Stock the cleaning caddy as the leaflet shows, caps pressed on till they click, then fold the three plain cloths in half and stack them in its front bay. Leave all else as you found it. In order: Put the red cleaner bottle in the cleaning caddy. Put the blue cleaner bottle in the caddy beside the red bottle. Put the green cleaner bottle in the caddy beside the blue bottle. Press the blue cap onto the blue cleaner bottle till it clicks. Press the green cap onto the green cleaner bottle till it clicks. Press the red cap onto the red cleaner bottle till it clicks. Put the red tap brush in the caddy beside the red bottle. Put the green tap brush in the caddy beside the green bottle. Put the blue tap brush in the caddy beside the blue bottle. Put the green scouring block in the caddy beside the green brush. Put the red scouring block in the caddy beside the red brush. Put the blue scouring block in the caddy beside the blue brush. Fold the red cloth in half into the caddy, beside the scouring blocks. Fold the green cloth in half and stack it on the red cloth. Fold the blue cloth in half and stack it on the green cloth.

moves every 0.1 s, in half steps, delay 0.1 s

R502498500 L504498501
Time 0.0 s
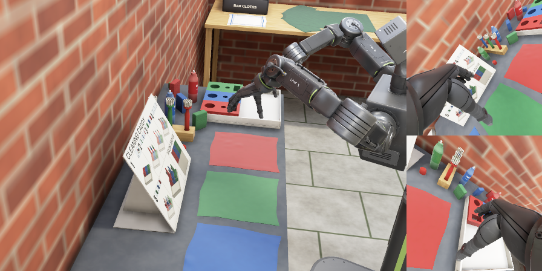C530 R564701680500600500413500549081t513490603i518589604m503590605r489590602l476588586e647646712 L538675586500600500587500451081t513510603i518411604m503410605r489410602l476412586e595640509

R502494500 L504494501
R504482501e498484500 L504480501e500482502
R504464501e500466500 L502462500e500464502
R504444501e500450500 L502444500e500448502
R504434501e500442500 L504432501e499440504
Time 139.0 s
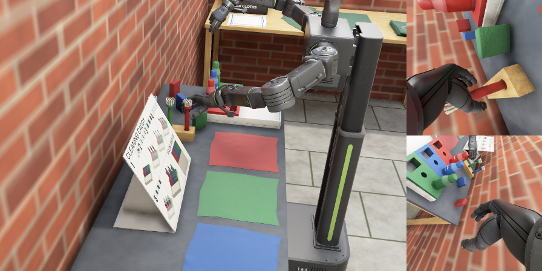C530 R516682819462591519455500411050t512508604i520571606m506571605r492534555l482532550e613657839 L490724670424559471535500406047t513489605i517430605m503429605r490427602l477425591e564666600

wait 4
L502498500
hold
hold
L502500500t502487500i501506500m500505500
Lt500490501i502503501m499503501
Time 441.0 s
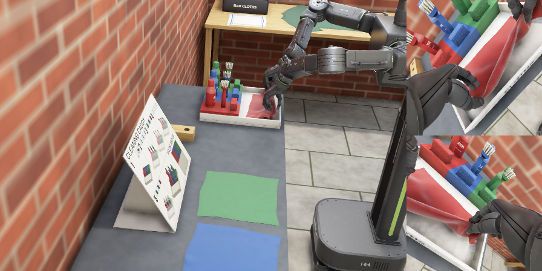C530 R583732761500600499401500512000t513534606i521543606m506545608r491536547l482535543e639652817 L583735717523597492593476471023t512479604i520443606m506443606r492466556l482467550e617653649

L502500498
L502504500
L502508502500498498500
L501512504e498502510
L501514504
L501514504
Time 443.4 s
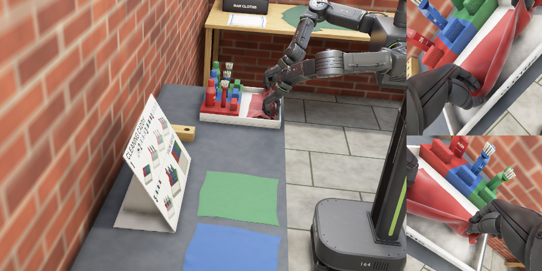C530 R583732761500600499401500512000t513535606i521543606m506545608r491536547l482535543e639652817 L582743718520598494594479471015t513475604i520448606m506447606r492466556l482467550e617657651

L502502498506500520500t500496500i500507499m500506499
L504502499505500517500t500496500i500506500m500506500
Lt500495500i500505500m500505500
L502500500503500507500t500495500i500505499m500505500
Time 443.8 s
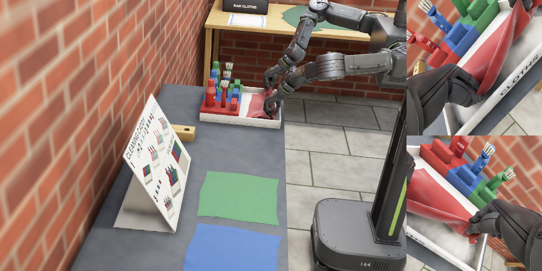C530 R583732761500600499401500512000t513535606i521543606m506545608r491536547l482535543e639652817 L582743718510599497595489471004t513471605i520455606m506454605r492466556l482467550e617659649

Lt500495500i500506498m500505500
Lt500493500m500506500
Lt500496499i499503499m500503499
Lt501484494i497506498m499508496r500500499l501500499
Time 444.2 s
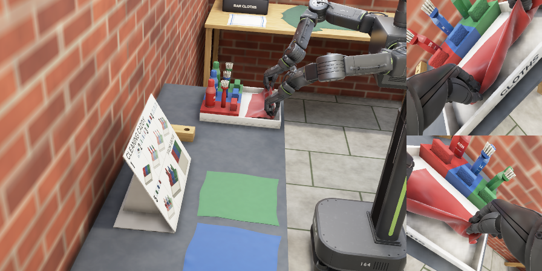C530 R583732761500600499401500512000t513535606i521543606m506545608r491536547l482535543e639652817 L582743718508600498595491471000t513470606i522459605m506457607r492466556l482467550e617659648

Lt502472488i495512495m498514492r500500497l501500498
Lt504465482i494516493m497517490
Li495516492l501500498
Lr500500498l500500498
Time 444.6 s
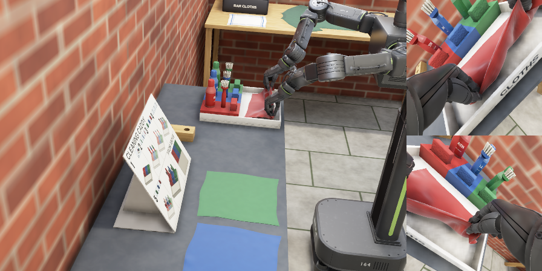C530 R583732761500600499401500512000t513535606i521543606m506545608r491536547l482535543e639652817 L582743718508600498595491471000t512470606i518459605m505459606r492466553l483467548e617659648

Lr500500498
L502498498r500500498l500500498
R502500498500498500500 L502494498500502502500r500500498
R504500499502494500500e497494495 L500488498r500500498l501499498e500488500
R504498499502490500500 L498480498501504504500r500500498e500486498
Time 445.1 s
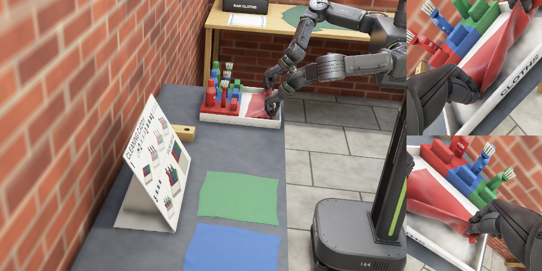C530 R583732761500600499401500512000t513535606i521543606m506545608r491536547l482535543e639652817 L582743718508600497595492470000t512470606i519459605m505459606r492466550l482467545e617659648

R506498499502486500500 L496472499503504505500r500499498l500499498e502482492
R506498499500482500500 L497464497503504507500e504482489
R508498500500480500500 L495460497502504509500e505478485
R508498500500480500500 L495458497502506509500r499499499l500499499
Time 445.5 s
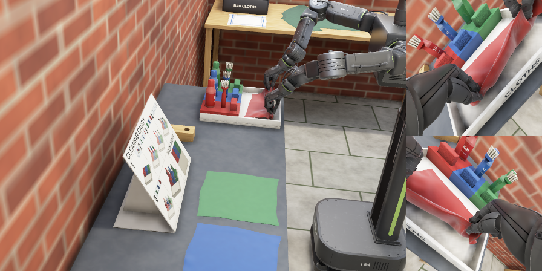C530 R583732761500600500400500504000t513535606i521543606m506545608r491536547l482535543e640651817 L581739718505600498595495468000t512470606i519459605m505459606r492466548l482466543e618657647

R506498499500480500500 L495460497502506509500
R506498499500484500500 L496468499503504507500
R504500501500488500500 L498476500r500499499l500499500
L498484500502502502500
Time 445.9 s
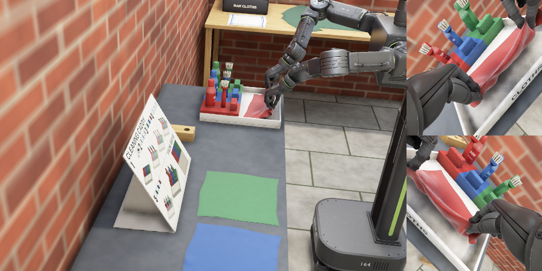C530 R584732760500600500400500494000t513535606i521543606m506545608r491536547l482535543e641650819 L580733718501600499594499466000t512470606i519459605m505459606r491465548l482465543e619654645

hold
R502498498
hold
hold
hold
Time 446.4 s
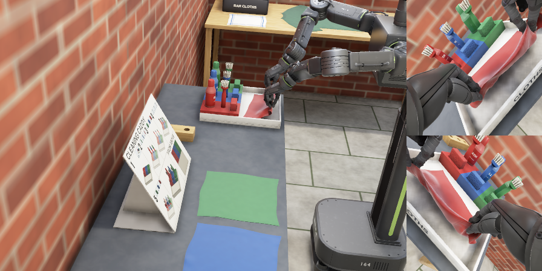C530 R584732760500600500400500492000t513535606i521543606m506545608r491536547l482535543e641650819 L579732718500600500594500465000t512470606i519459605m505459606r492464547l482464543e619653644

R504486499 L504486499500498500500
R504472499 L504474499500496500500
R506454499500502500500 L505454497500494500500
R508440500500504500500 L507440497500494500500e505466497
R511432498500506500500 L509432498500494500500e507458495
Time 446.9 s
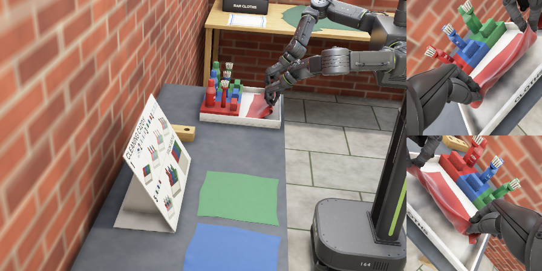C530 R585729760500600500400500492000t513535606i521543606m506545608r491536547l482535543e642648820 L580729717500600500594500467000t512470606i519459605m505459606r492464547l482464543e620651643

R515428497 L511428496500492500500e509456494
R521430496500504500500 L519430496500492500500e512458490
R530432494500504500500e519458506 L526432493500492500500e513460486
R538438494e520462510 L536438493
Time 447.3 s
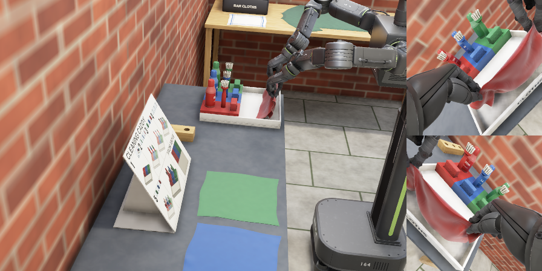C530 R586718760500600500400500495000t513535606i521543606m506545608r491536547l482535543e644642821 L581718717500600500596500471000t512470606i519459605m505459606r492464547l482464543e621644642

R547444492e521460508 L545442491
R553450491 L553450491
R557456490 L557456490
R557460490 L559462490
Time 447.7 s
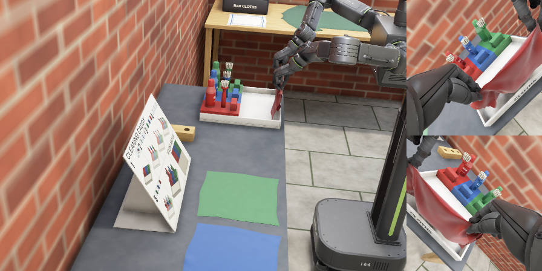C530 R593709759499600500400499496000t513535606i521543606m506545608r491536547l482535543e648636823 L587709716500600500596500473000t512470606i519459605m505459606r492464547l482464543e624639639

R555466491 L555466491
R545472491 L545472491
R534480495 L534480493
R521488496 L521488496
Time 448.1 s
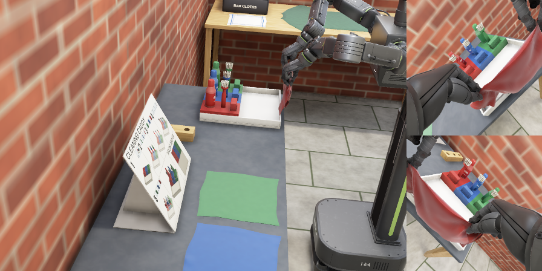C530 R601703758499600500400499496000t513535606i521543606m506545608r491536547l482535543e651633825 L595703714500600500596500473000t512470606i519459605m505459606r492464547l482464543e626636636

hold
hold
hold
hold
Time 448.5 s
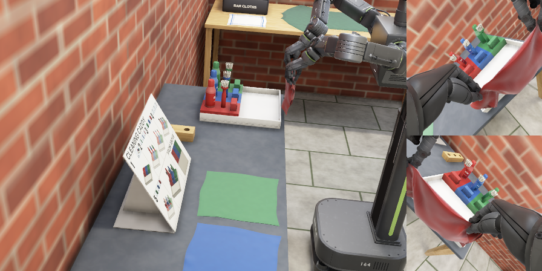C530 R603702757500600500400500496000t513535606i521543606m506545608r491536547l482535543e652632825 L598702714500600500596500473000t512470606i519459605m505459606r492464547l482464543e627635635

hold
hold
hold
hold
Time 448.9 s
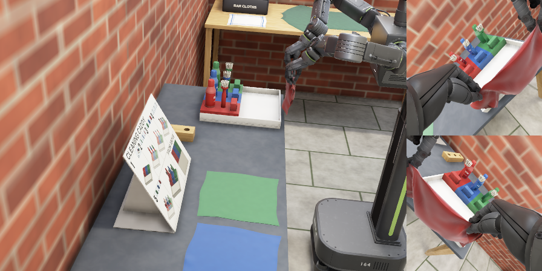C530 R603702757500600500400500496000t513535606i521543606m506545608r491536547l482535543e652632825 L598702714500600500596500473000t512470606i519459605m505459606r492464547l482464543e627635635

hold
hold
hold
hold
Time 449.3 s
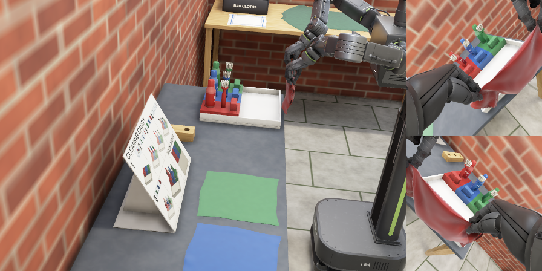C530 R603702757500600500400500496000t513535606i521543606m506545608r491536547l482535543e652632825 L598702714500600500596500473000t512470606i519459605m505459606r492464547l482464543e627635635

hold
hold
hold
R502508498 L502508498
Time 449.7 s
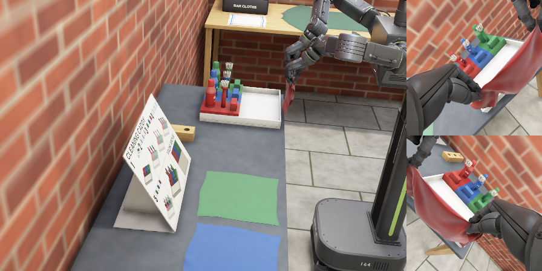C530 R603702757500600500400500496000t513535606i521543606m506545608r491536547l482535543e652632825 L598702714500600500596500473000t512470606i519459605m505459606r492464547l482464543e627635635

R504520499 L504520499
R505536497 L504536499e491516506
R507550497 L505548497e489524506
R507556495498500500500 L505556497e488526510
